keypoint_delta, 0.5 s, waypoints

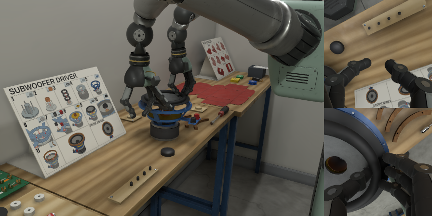R 93 349 1238, 14 99 5, 89 -14 44, 18, tips 0 -17 144, 23 16 147, 0 18 147, -23 7 142. L -60 326 912, 0 100 -1, -85 -1 -52, 21, tips 0 20 145, 23 -100 131, 0 -18 147, -23 -101 131. Base. Camera 1380, 1 32 95, 100 -3 0

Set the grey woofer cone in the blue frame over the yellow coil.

R497520499518497507490500494t500515494i500486495m500483493r500499499 L500500500496500498504500502t500500500i500496496m500500500r500497498 B500500500
